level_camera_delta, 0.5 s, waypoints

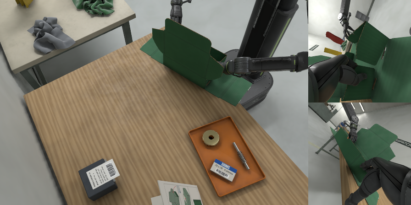R 69 1053 1069, -10 89 -45, 3 -45 -89, 81, tips 12 -11 103, 18 89 104, 3 90 105, -10 90 102, -24 88 86. L 206 1047 735, -43 89 -15, 51 10 -85, 0, tips 21 -36 103, 17 -44 105, 4 -39 103, -9 -35 100, -23 -48 91. Base. Camera 1872, -5 87 49, 100 6 0

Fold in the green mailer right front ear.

R487490418503465521500t500500500i500500500m501501500r500500500l500500500 L499509501501501500500t499464476i499521489m500505498r500500500l500500500 B500500500
